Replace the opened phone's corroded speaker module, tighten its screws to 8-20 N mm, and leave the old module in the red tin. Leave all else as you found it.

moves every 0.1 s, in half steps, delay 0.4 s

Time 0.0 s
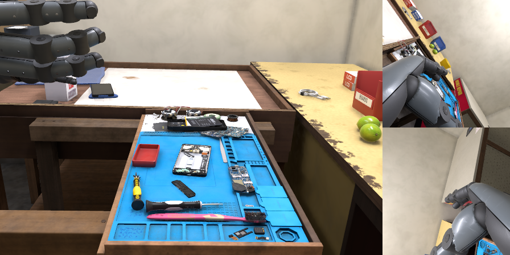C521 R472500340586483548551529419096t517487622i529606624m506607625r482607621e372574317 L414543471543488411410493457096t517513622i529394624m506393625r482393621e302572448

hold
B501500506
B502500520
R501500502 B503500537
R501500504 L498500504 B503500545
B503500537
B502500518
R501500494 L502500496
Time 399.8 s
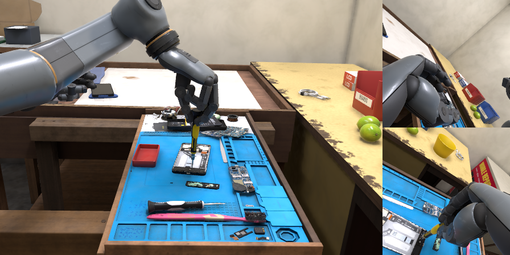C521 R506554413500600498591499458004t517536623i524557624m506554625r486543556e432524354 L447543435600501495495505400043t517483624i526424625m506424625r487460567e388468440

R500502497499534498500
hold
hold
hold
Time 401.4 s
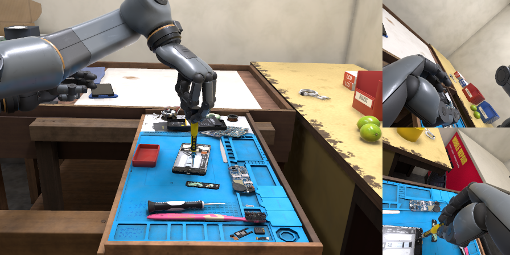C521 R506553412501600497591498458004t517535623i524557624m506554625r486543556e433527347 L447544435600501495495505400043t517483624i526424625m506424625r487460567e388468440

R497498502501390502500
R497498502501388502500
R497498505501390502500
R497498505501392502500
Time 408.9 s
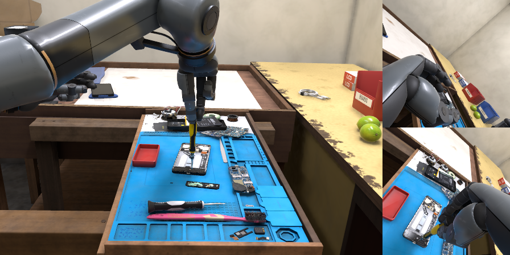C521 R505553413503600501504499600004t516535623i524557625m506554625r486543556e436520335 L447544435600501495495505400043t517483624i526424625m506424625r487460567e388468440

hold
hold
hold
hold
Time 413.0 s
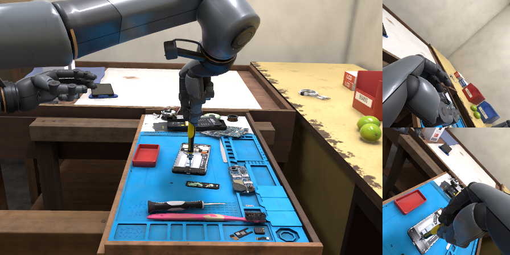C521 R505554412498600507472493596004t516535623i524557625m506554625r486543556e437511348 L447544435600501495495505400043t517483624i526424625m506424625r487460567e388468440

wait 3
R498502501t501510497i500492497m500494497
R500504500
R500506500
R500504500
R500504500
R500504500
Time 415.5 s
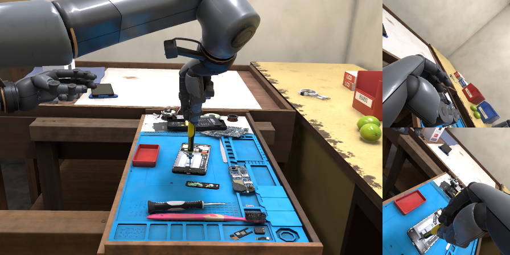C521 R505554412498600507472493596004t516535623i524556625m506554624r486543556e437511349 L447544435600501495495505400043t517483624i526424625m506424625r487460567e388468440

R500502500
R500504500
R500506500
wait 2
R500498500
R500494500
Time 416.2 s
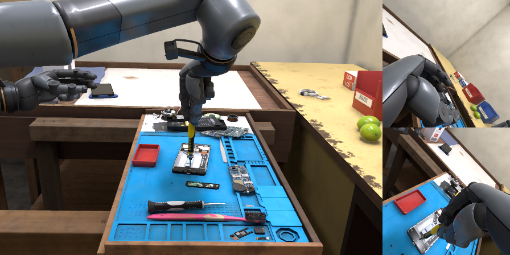C521 R505554412498600507472493596004t516535623i524556625m506554624r486543556e437511349 L447544435600501495495505400043t517483624i526424625m506424625r487460567e388468440

hold
hold
hold
hold
hold
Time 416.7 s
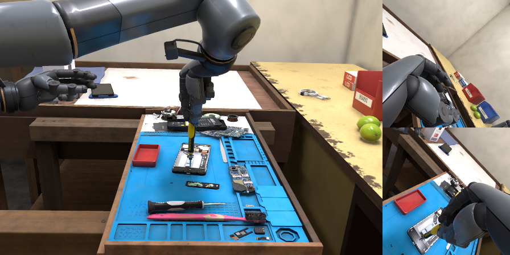C521 R505554412498600507472493596004t516535623i524556625m506554624r486543556e437511349 L447544435600501495495505400043t517483624i526424625m506424625r487460567e388468440

R498492501
R497484500
R499488498
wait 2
R501508502
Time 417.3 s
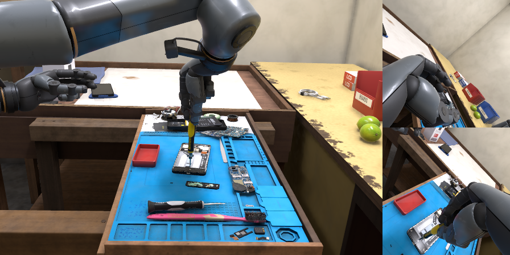C521 R505553412498600507472493596004t516535623i524556625m506554624r486543556e437510348 L447544435600501495495505400043t517483624i526424625m506424625r487460567e388468440

R501514502
hold
R500504500
hold
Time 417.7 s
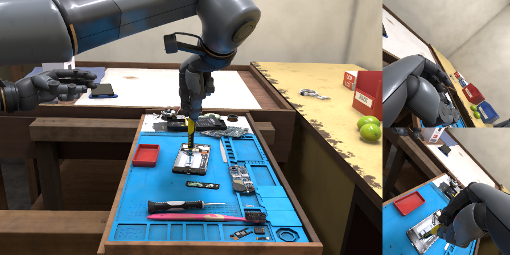C521 R505552412498600507472493596004t516535623i524556625m506554624r486543556e437510349 L447544435600501495495505400043t517483624i526424625m506424625r487460567e388468440

hold
hold
hold
hold
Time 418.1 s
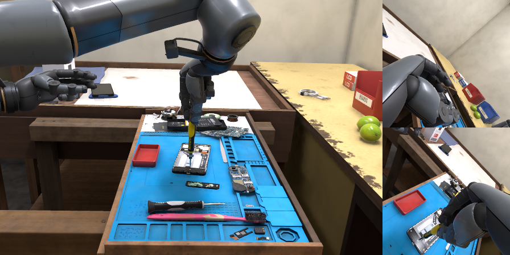C521 R505554412498600507472493596004t516535623i524556625m506554624r486543556e437510349 L447544435600501495495505400043t517483624i526424625m506424625r487460567e388468440

hold
R499498498
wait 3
R500502500
R500504500
R500504500
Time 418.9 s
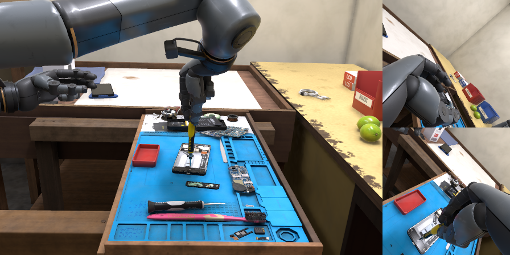C521 R505554412498600507472493596004t516535623i524556625m506554624r486543556e437511349 L447544435600501495495505400043t517483624i526424625m506424625r487460567e388468440

R500504500
hold
hold
R502504499500518500500
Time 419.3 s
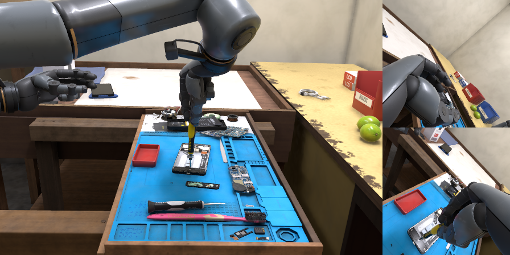C521 R505554412498600507472493596004t516535623i524556625m506554624r486543556e437511349 L447544435600501495495505400043t517483624i526424625m506424625r487460567e388468440

R500504500500538500500
R498504497501546502500e497556418
R499504498501546502500
R500504500500554500500
R500506503500576500500e479558445
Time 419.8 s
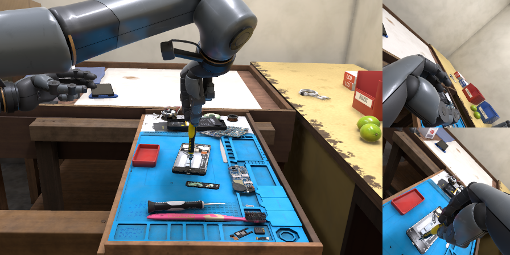C521 R505554412499600507485493599003t516535623i524556624m506554624r486543556e437517341 L447544435600501495495505400043t517483624i526424625m506424625r487460567e388468440

R498504501500596500500
R498504501501606502500
R498504504503608500500t502511497m500495498e482540504
R499504506502610499500
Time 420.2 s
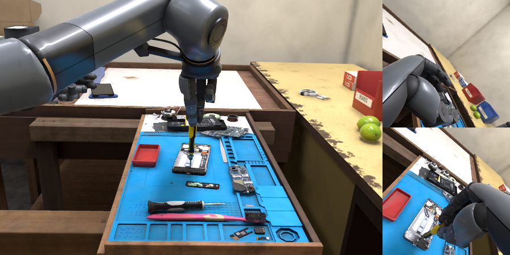C521 R505554412502600506528493596003t516535623i524556624m506554624r486543556e434526328 L447544435600501495495505400043t517483624i526424625m506424625r487460567e388468440

R499504506499612498500
R498504504499614498500
R498504504500614500500
R498504504500614500500
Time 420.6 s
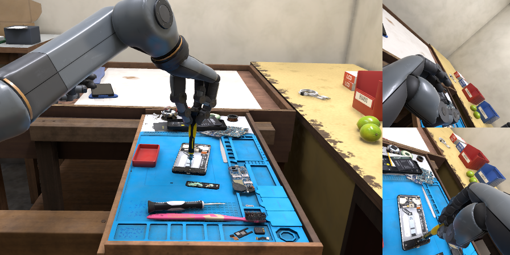C521 R505554412505600504588493548003t517535623i524556624m506554624r486543556e431535328 L447543435600501495495505400043t517483624i526424625m506424625r487460567e388468440

R498504504499610498500
R497504502497592500500e489444603
R497504502497574500500e491434581
R500506500498564501500e485426578
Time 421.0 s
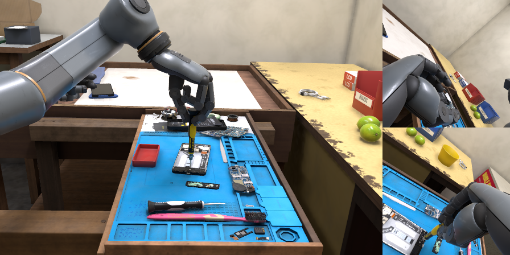C521 R505554413506600499594494468004t517535623i524556624m506553624r486543556e430533349 L447544435600501495495505400043t517483624i526424625m506424625r487460567e388468440

R499504498500550500500
R500502497500528500500
hold
hold
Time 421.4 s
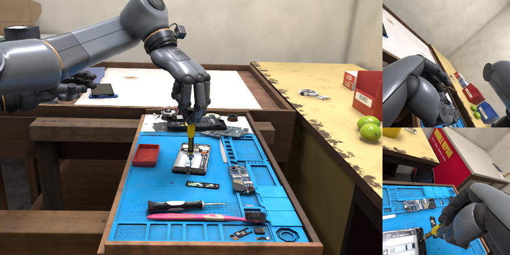C521 R504554413505600494561493421004t517535623i524556624m506553624r486543556e427520368 L447543435600501495495505400043t517483624i526424625m506424625r487460567e388468440

hold
R500496500
R500492500500496500500
R500492500500474500500
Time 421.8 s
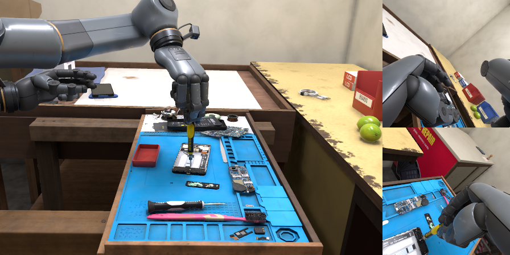C521 R504554413504600494550493414004t517535623i524556624m506553624r486543556e425515374 L447544435600501495495505400043t517483624i526424625m506424625r487460567e388468440

R499496498500452500500e523562429
R496500495500442500500e511574430
R496498495500434500500
R498498497500414500500e508562404
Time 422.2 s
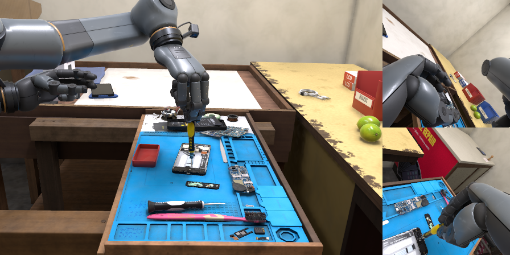C521 R504553413504600494557493418004t517535623i524556624m506553624r486543556e427518370 L447544435600501495495505400043t517483624i526424625m506424625r487460567e388468440

R498500497500396500500
R498500494500390500500
R498498494502388499500
R499500498500388500500
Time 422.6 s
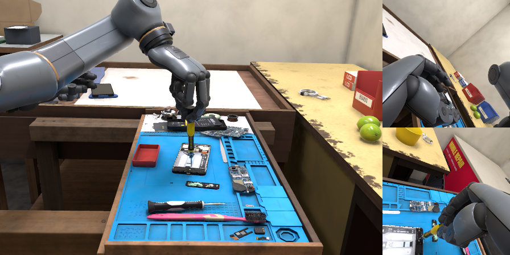C521 R504553413506600497590493458004t517535623i524556624m506553624r486543556e429532352 L447544435600501495495505400043t517483624i526424625m506424625r487460567e388468440

R502500499501388502500e506484434
R504500499501388502500
R504498499501388502500
R506498501501390502500
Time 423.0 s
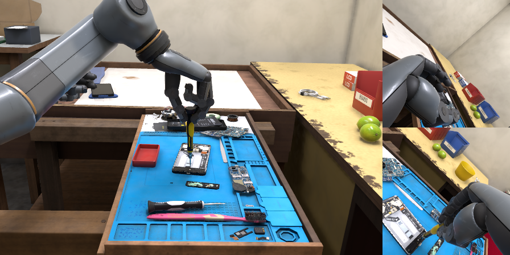C521 R503553412507600502592493538004t517535623i524556624m506553624r486543556e430538331 L447544435600501495495505400043t517483624i526424625m506424625r487460567e388468440

R504496505502400503500
R502496506504424502500
R502496506503444500500
R502498503500454500500
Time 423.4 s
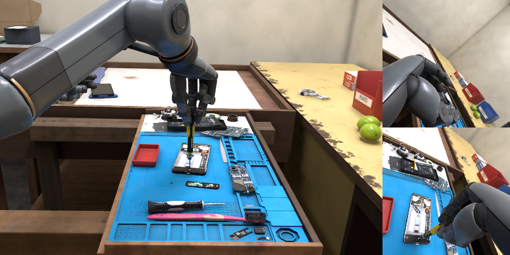C521 R504554411503600505535494593004t517535623i524556624m506553624r486543556e433530327 L447544435600501495495505400043t517483624i526424625m506424625r487460567e388468440

R502498503500456500500
R500500503500462500500
R498498501
R499498498499494498500
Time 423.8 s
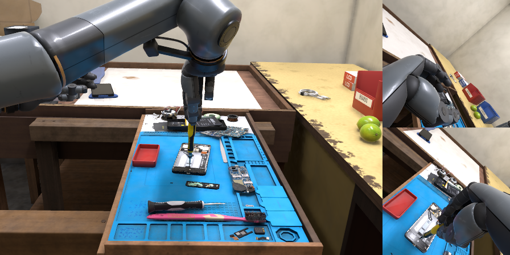C521 R505553412499600508489492599004t517535623i524556624m506553624r486543556e436519340 L447544435600501495495505400043t517483624i526424625m506424625r487460567e388468440

hold
hold
hold
R502502499
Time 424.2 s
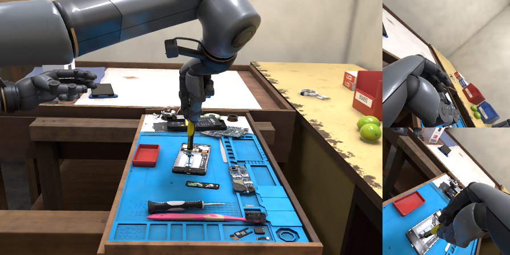C521 R504553413497600507472492596004t517535623i524556624m506553624r486543556e436511350 L447544435600501495495505400043t517483624i526424625m506424625r487460567e388468440

R503504495
hold
hold
hold
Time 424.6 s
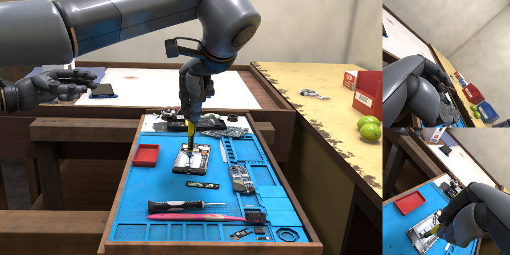C521 R505553412498600507472492596004t517535623i524556624m506553624r486543556e436510350 L447544435600501495495505400043t517483624i526424625m506424625r487460567e388468440

R498502501t500512496m500496498
hold
R500504500
R500504500
hold
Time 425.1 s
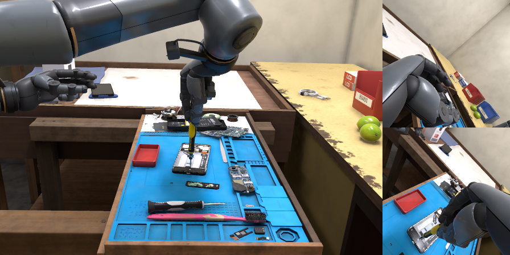C521 R505554412498600507472492596004t517535623i524556624m506553624r486543556e436510350 L447544435600501495495505400043t517483624i526424625m506424625r487460567e388468440

hold
hold
R502504499498518501500
R502504499498536501500
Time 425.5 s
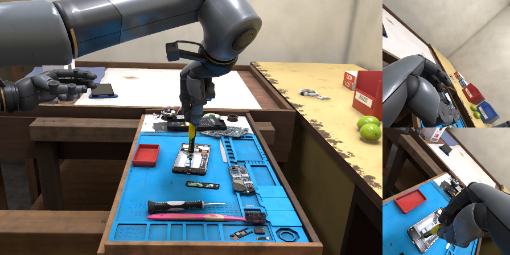C521 R505554412498600507472492596003t516535623i524556624m506554625r486543556e436510350 L447543435600501495495505400043t517483624i526424625m506424625r487460567e388468440

R500502497500542500500
R499502498503542500500t502511497i500493498
R498504501501544502500
R500504500500562500500
R498504501500586500500
